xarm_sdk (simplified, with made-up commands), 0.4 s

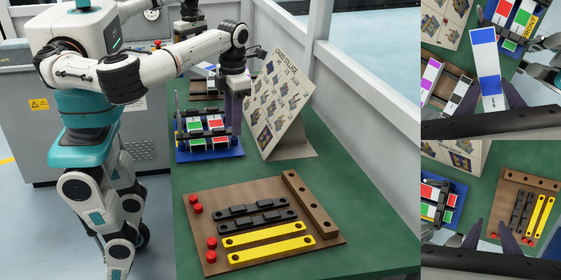R 500 -259 1037, 0 0 -100, 32 -95 0, 41. L 372 263 1038, 0 0 -100, -78 -63 0, 56. Base. Camera 448 -1096 1539, -1 84 -55, 100 -1 -4
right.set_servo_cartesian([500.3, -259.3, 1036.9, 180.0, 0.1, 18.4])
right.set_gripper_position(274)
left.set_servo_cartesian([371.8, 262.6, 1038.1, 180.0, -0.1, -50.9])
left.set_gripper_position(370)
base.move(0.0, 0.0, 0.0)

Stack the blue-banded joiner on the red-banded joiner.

right.set_servo_cartesian([499.6, -261.1, 1037.0, 180.0, 0.0, 18.4])
left.set_servo_cartesian([371.8, 261.6, 1039.0, 180.0, 0.0, -50.9])
left.set_gripper_position(303)
base.move(0.0, 0.0, -7.5)
